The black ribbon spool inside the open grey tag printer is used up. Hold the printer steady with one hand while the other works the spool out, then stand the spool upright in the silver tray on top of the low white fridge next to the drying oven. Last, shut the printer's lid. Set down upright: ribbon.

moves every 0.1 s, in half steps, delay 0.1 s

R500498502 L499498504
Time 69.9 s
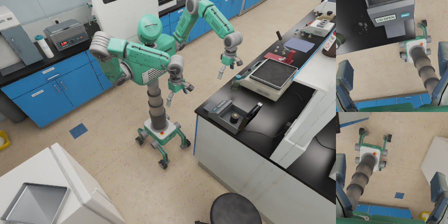C548 R500667421500600500427500432116e419592437 L578670475500600500427500432116e535590545

B501504505
B504513518
R503496507 L503498505 B507525535
B510537551
B511545561
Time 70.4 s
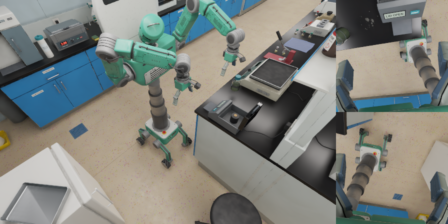C548 R513668426501600501432501427116e429592438 L586669486501600501432501427116e540590552

R515494519 B512548565
B511546565
B510539558
B508529545
B505517528
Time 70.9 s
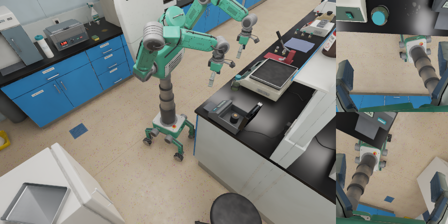C548 R560667461499600499451499413116e473592450 L619670536499600499450499413116e555590586

hold
hold
hold
hold
hold
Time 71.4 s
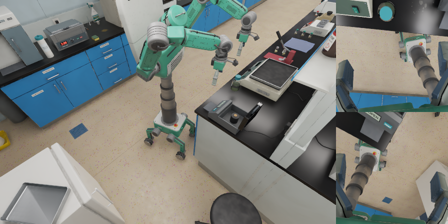C548 R562667461500600501453501412116e479593450 L618669537500600501453501412116e555590590

hold
hold
hold
hold
hold
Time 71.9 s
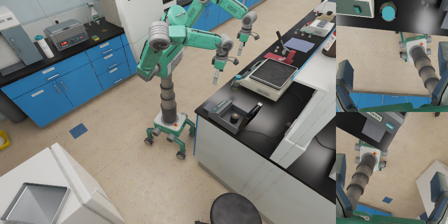C548 R564667464500600500453500412116e481592452 L620670540500600500453500412116e556590592

R512514492500500500491 L486512475496510497471 B500500500
R531532487500500500482 L476528449493520495460
R547548484 L472544428491528492460
R556554481500500500473 L469550418489532492460
R558560479 L464552413488536490460
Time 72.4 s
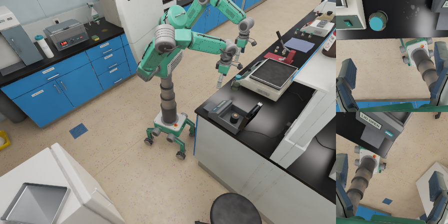C548 R571675461499600500453500412103e488596452 L615677528503600495440498420099e557592589

R558560479500500498488 L462552412488536490460
R558560479 L460552414487536492460
R558560479e566560493 L462552412485536491460
R560562480e564566493 L462552412486536489460
R558566481 L462552412486536489465
